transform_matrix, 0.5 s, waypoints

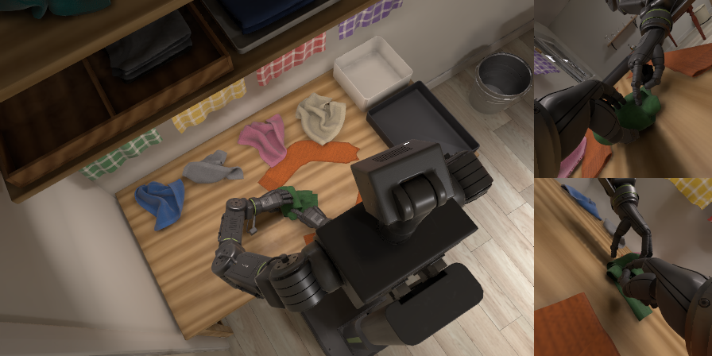R 320 44 811, 36 9 -93, 90 23 38, 0, tips 27 65 79, 24 92 102, 4 34 53, -8 32 49, -18 31 46. L 395 85 839, -6 -42 -91, 12 90 -42, 48, tips 13 -9 104, 18 -69 106, 3 -70 105, -10 -69 102, -23 -72 92. Base. Camera -42 253 2288, 36 -11 -93, -51 -85 -10
right matrix: -0.246 0.898 0.365 0.320 0.969 0.229 0.092 0.044 -0.001 0.376 -0.926 0.811; gripper: 0.000; thumb: 0.027 0.065 0.079; index: 0.024 0.092 0.102; middle: 0.004 0.034 0.053; ring: -0.008 0.032 0.049; little: -0.018 0.031 0.046
left matrix: -0.991 0.122 -0.060 0.395 0.136 0.897 -0.420 0.085 0.002 -0.424 -0.906 0.839; gripper: 0.048; thumb: 0.013 -0.009 0.104; index: 0.018 -0.069 0.106; middle: 0.003 -0.070 0.105; ring: -0.010 -0.069 0.102; little: -0.023 -0.072 0.092
base: 0.000 0.000 0.000

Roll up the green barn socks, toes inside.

right matrix: -0.246 0.898 0.365 0.320 0.969 0.228 0.093 0.044 0.000 0.376 -0.927 0.811; ring: -0.009 0.031 0.049; little: -0.018 0.031 0.045
left matrix: -0.991 0.123 -0.057 0.394 0.136 0.892 -0.431 0.083 -0.003 -0.434 -0.901 0.823; index: 0.018 -0.070 0.106; middle: 0.004 -0.069 0.105; ring: -0.010 -0.070 0.102
